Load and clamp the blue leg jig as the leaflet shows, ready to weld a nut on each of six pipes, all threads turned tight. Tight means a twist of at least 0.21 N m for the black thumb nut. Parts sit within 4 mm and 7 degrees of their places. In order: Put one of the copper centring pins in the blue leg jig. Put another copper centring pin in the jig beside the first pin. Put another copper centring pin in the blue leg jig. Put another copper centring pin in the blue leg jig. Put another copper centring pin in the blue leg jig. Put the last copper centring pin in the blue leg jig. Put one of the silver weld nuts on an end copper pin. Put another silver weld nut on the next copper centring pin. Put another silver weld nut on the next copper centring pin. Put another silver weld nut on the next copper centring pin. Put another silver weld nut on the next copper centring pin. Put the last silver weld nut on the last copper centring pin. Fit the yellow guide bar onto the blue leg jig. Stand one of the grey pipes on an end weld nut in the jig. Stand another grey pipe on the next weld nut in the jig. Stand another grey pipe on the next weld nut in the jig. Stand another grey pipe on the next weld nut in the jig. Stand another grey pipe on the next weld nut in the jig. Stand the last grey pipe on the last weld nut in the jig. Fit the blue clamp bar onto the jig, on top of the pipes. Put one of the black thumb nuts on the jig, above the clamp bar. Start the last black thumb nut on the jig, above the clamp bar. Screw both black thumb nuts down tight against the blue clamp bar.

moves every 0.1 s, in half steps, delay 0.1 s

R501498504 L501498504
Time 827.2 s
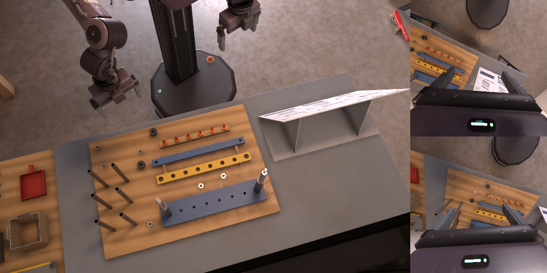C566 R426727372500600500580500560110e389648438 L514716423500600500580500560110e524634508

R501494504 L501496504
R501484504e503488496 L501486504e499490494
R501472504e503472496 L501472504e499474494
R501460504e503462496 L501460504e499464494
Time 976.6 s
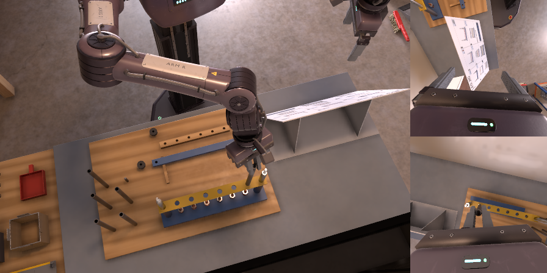C566 R523724321518594472416500445013e438644357 L586690400500600500505500600110e577612476

R497498503
R498502501
R498506501
R496508501
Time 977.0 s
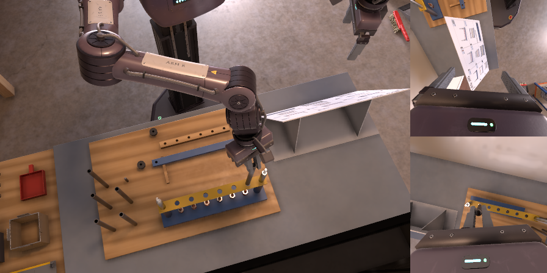C566 R523724321518594472416500445013e439644357 L586689400500600500505500600110e577612476

R496512501
hold
R498498499
hold
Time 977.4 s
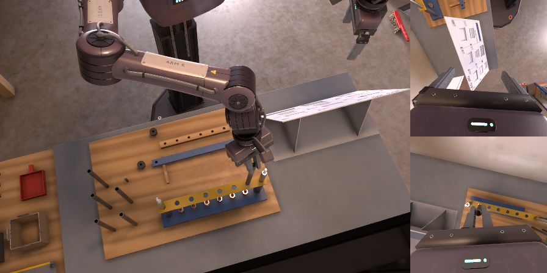C566 R523724321518594471416500445013e439645357 L586690400500600500505500600110e577612475

hold
R495498503
R495496505
hold
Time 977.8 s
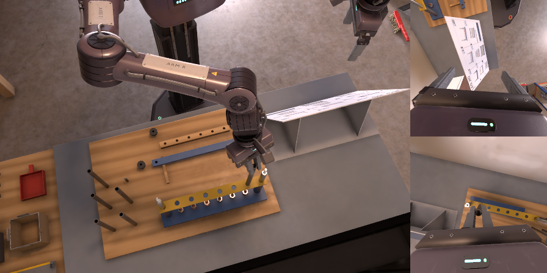C566 R523724321518594471416500445013e439645357 L586689400500600500505500600110e577612476

hold
R498502501
R498506501
R496506501
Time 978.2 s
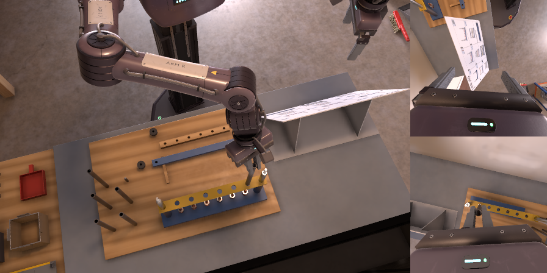C566 R523725321518594471416500445013e439645357 L586690400500600500505500600110e577612475

R496504501
hold
R497500503
hold
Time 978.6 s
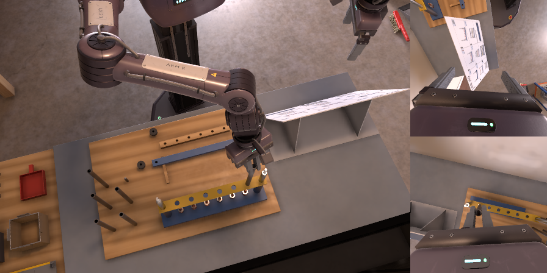C566 R523725321518594471416500445013e439645357 L586689400500600500505500600110e577612476

hold
hold
R496510501
R496526501
R496544501
